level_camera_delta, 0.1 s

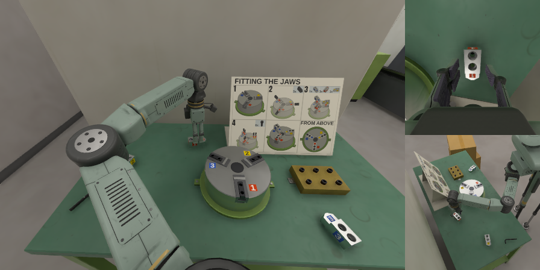R -26 431 537, 0 100 0, -22 0 98, 56. Base. Camera 485, 0 63 78, 100 0 0

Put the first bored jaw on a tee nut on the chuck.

R500519500500500500500 B500500500
